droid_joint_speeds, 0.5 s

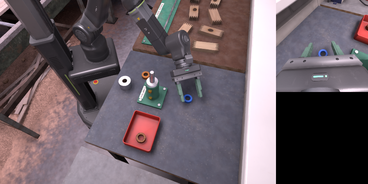R joints 43 42 99 -96 37 -51, 423 -508 53, 0 -81 -59, -100 0 0, 64. Torso joints 369. Camera 182 -814 674, 5 53 -85, 97 -24 -9

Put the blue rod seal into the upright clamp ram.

[-0.03, 0.01, 0.07, -0.11, 0.03, 0.16, 0.42, 0.000]
